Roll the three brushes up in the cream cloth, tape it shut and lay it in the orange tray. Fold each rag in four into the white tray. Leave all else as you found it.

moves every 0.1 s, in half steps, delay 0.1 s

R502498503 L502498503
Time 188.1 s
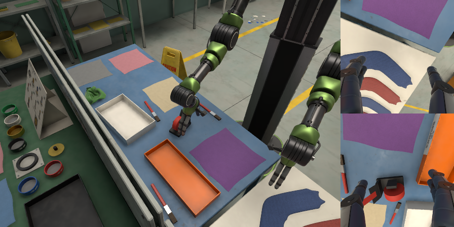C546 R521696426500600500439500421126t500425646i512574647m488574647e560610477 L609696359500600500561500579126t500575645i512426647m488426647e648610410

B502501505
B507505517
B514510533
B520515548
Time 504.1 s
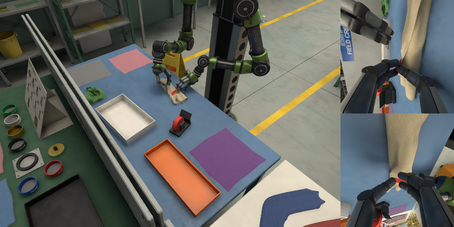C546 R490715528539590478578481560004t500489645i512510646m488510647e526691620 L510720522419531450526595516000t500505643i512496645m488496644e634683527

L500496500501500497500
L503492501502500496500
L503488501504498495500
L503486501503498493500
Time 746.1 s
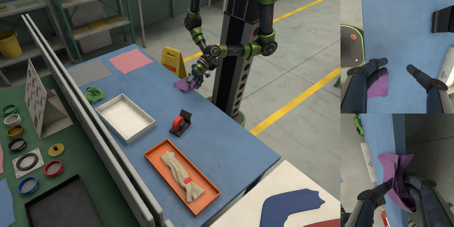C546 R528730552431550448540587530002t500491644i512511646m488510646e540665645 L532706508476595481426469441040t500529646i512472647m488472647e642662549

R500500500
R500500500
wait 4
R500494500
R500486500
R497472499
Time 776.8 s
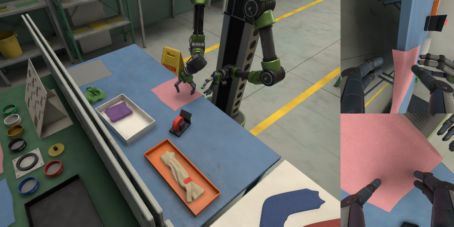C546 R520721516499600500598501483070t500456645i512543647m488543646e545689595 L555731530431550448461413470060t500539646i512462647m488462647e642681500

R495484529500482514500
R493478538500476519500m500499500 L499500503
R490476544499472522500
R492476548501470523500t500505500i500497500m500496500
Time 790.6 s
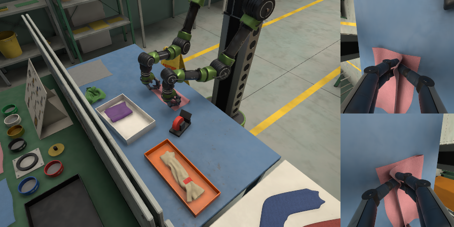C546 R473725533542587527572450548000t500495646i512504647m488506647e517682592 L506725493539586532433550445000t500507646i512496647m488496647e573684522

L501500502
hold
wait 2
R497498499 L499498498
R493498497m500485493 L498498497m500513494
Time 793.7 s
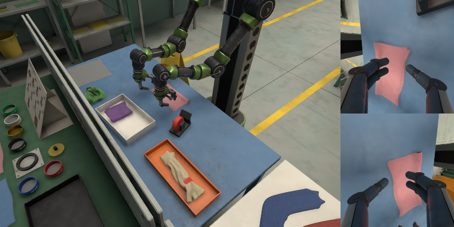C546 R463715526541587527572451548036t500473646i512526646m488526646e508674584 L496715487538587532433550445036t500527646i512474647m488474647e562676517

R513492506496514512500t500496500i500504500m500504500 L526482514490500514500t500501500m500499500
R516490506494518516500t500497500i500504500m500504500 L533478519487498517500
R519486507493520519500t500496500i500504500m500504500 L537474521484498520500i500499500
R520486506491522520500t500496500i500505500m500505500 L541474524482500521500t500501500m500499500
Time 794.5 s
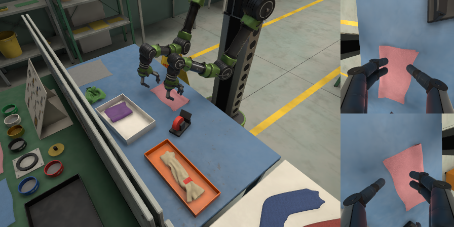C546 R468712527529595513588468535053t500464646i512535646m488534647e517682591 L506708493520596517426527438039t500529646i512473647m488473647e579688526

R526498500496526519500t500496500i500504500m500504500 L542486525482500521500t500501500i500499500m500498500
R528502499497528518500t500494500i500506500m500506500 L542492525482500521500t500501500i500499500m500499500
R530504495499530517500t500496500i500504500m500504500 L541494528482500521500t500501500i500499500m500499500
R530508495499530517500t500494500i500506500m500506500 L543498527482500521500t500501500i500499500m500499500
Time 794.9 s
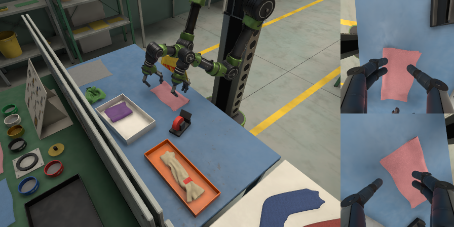C546 R472712527520598506596479521064t500459646i512540646m488540647e523685594 L512706497508599506424510436041t500529646i512472647m488471647e590693533

R531510492499530517500t500497500i500504500m500504500 L543500530482500521500t500501500i500499500
R530510495499530517500t500494500i500506500m500506500 L541502528482500521500t500501500i500499500m500499500
R531508492501530516500t500496500i500504500m500504500 L543502530482500523500t500501500i500498500m500499500
R532510494501530516500t500494500i500506500m500506500 L544502529482500523500t500501500m500499500
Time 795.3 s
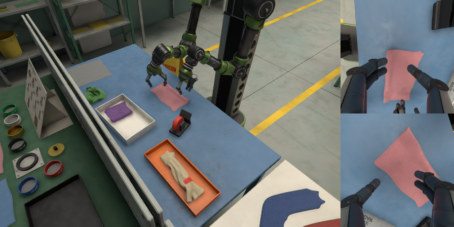C546 R476713526510599502599490504074t500454646i512545647m488545647e528687595 L519706501495600496424494436043t500530646i512471647m488471647e605696539

R532512494500530514500i500504500m500504500 L545504530482500523500t500502500m500498500
R532514491500532514500t500494500i500506500m500506500 L546506532482500523500t500501500
R533514489500532512500t500496500 L547506534480500524500t500502500i500499500m500498500
R533516489502532511500t500494500i500506500m500506500 L551508536478500526500
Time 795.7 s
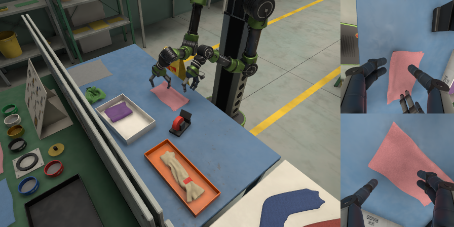C546 R481715525503600501599497488085t500448646i512550647m488550647e532688595 L525707505483598486425478437045t500532646i512469647m488470647e624696545

R535518488501532509500 L555510539477500527500t500502500i500498500m500498500
R536520486500532504500t500494500i500506500m500506500 L559512541476502529500
R535520485499530503500 L561514544476502529500t500502500i500497500m500498500
R532520487500528500500t500494500i500506500m500506500 L562518546475504532500i500498500
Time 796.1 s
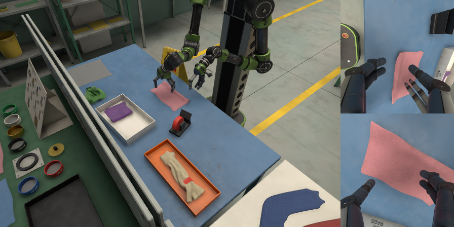C546 R487719522496600502594504467098t500442646i512557647m488557647e535687593 L535708512467590472431457442049t500533646i512468647m488468647e647691545

R530522488500526500500 L562520549474504530500t500502500i500498500m500498500
R525522491499524498500 L562522549474504530500
R519522493498520497500 L560522547477504531500t500502500i500498500m500498500
R514520496497516495500 L556522543479504530500
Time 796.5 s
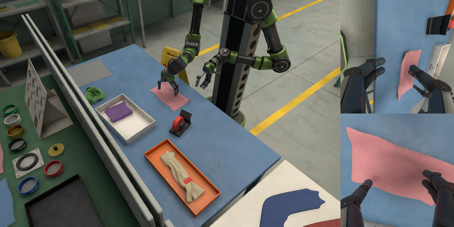C546 R492722520496600502589504454108t500436646i512562647m488562647e535686590 L544711519454580461438440449052t500535646i512466647m488466647e666680529

R510518496497512495500 L548520538481502526500
R506512498497508495500 L535514530486502519500
R506508501498506497500 L526510522490500514500
R504504502
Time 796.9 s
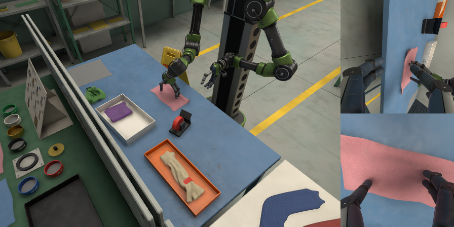C546 R494726519499600501584501445109t500436646i512562647m488562647e535686590 L553715526440565453449424460055t500536646i512465647m488465647e658675502

R502502503
hold
hold
hold
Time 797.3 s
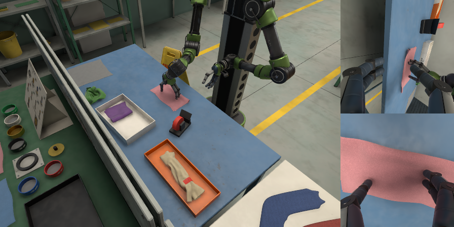C546 R495726519500600500583500444109t500436646i512562647m488562647e535686590 L555716527438561452452421462055t500536646i512465647m488465647e653676498

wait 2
L500498504
R500496504
hold
L500500504
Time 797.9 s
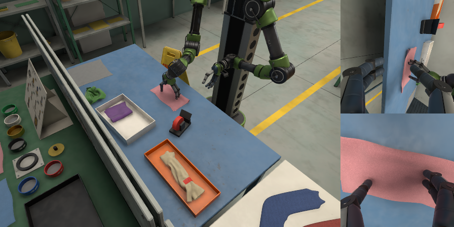C546 R495726519500600500583500444109t500436646i512562647m488562647e535686590 L555716527438562451452421462055t500536646i512465647m488465647e653676498

hold
hold
hold
R499502503
R499508503
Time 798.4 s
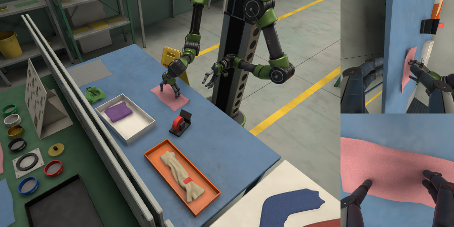C546 R495726519500600500583500444109t500436646i512562647m488562647e535686590 L555716527438562451452421462055t500536646i512465647m488465647e653676498

R499512503
R501514502
R501512502
R501510502
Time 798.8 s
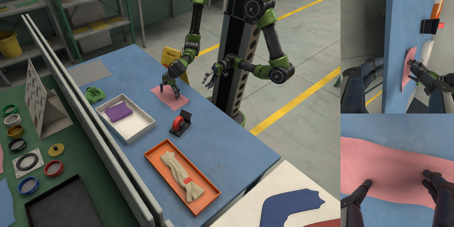C546 R495728519500600500583500444109t500436646i512562647m488562647e535686590 L555716527438562451452421462055t500536646i512465647m488465647e653676498

hold
Rt500501500
R501506502502496499500
R502504503502490499500
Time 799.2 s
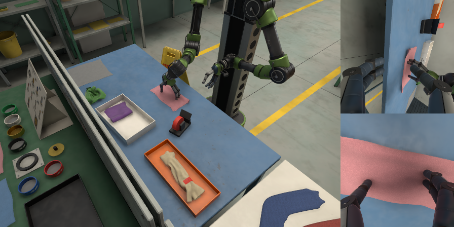C546 R495728519500600500583500444110t500435646i512563647m488563647e535686590 L555716527438562451452421462055t500536646i512465647m488465647e653676498

R502504503500484500500
R500504504501478502500
R500506504500474500500
R502504503500472500500t500501500
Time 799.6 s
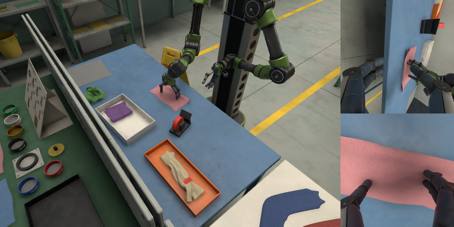C546 R495728519500600500587500450110t500436645i512563647m488563647e536687591 L555716527438562451452421462055t500536646i512465647m488465647e653676498

R502504503500470500500
R502504503500468500500i500499500m500499500
R502506503500466500500t500501500
R502506503500464500500
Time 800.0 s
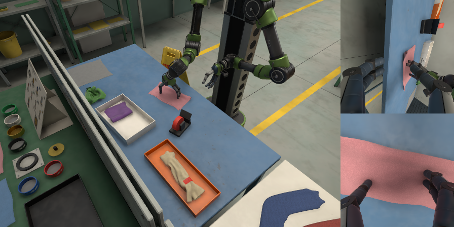C546 R495728519500600500593500463110t500436645i512563646m488563647e537688593 L555716527438562451452421462055t500536646i512465647m488465647e653676498

R502504503501462502500
R503504505501460502500
R505504508500460500500
R509506511500458500500t500501501i500498501
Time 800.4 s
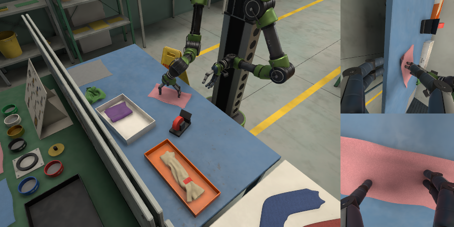C546 R495728519500600500599500486110t500436645i512563646m488563646e538689597 L555716527438562451452421462055t500536646i512465647m488465647e653676498

R511504514500458500500
R517504515500458500500m500498501
R518506517500458500500
R521506518500458500500
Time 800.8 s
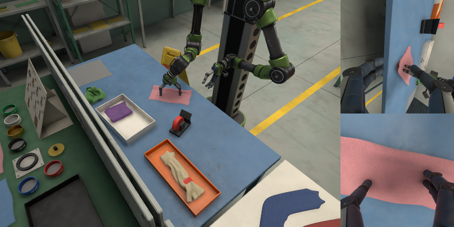C546 R496728520500600500600500509110t500435645i512563647m488563646e539691602 L555716527438562451452421462055t500536646i512465647m488465647e653676498

R520506520500458500500
R523506521500458500500t500502500
R523506521500458500500
R524506523500458500500t500503500m500500501
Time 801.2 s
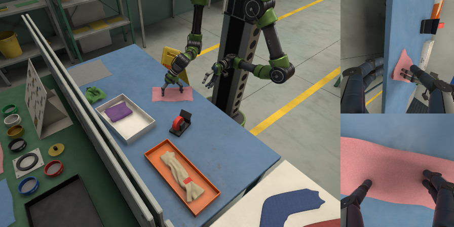C546 R499728522500600500595500530110t500435646i512562647m488562647e541693608 L555716527438562451452421462055t500536646i512465647m488465647e653676498

R524506523500460500500t500502501m500501500
R524506523498460501500m500501500
R523506521498462501500m500499500
R522506519500464500500
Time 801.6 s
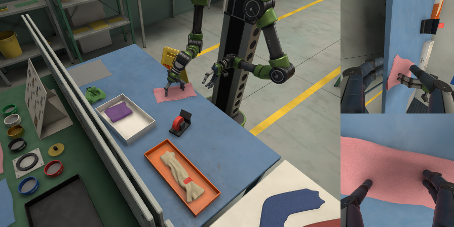C546 R503728526500600500584500554109t500436646i512562647m488563647e543695614 L555716527438562451452421462055t500536646i512465647m488465647e653676498

R519506519500466500500i500500499
R519506519500468500500
R518506517500470500500m500500499
R514506515500472500500i500501500
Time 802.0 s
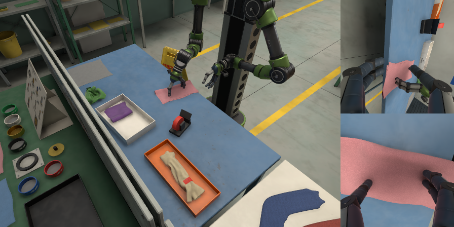C546 R506728528500600500573500568108t500436646i512562647m488562647e545696620 L555716527438562451452421462055t500536646i512465647m488465647e653676498

R512506511500474500500m500501500
R508506509500476500500
R505504508500480500500t500501500
Ri500500501
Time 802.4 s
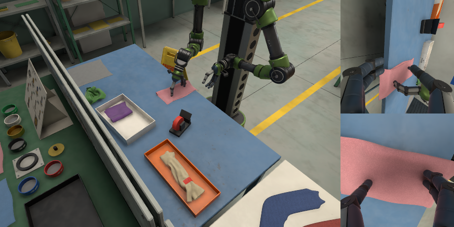C546 R508728530500600500561500579109t500436646i512563646m488563646e546696623 L555716527438562451452421462055t500536646i512465647m488465647e653676498

hold
Ri500499501
Rt500501500
hold
Rm500499501
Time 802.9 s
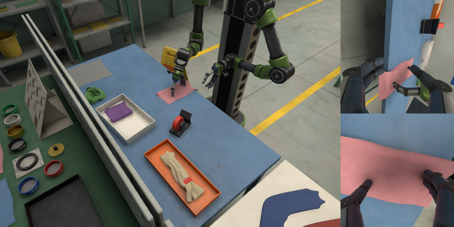C546 R509728530500600500556500583110t500437645i512564647m488563647e546696623 L555716527438562451452421462055t500536646i512465647m488465647e653676498

Ri500498500
R502500503 L498500504501502502500
R504492507497502502500m500498500 L497502507501504502500
R505478511495504503500 L495506510500506504500
R507466515492506505500t500502500i500498500m500500499 L495510515500508504500t500501500i500499500m500499500
R509460522488506507500t500509501i500493501m500495501 L494512516502510506500
